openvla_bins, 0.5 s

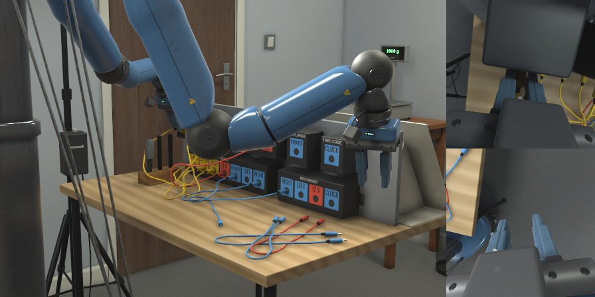R 298 60 1226, 12 91 40, 89 8 -44, 34. L -157 -77 2157, 27 88 39, 63 15 -76, 17. Base. Camera 500, 0 -98 -19

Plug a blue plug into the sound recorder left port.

126 129 134 129 128 128 92 126 123 126 128 128 128 72 128 128 128
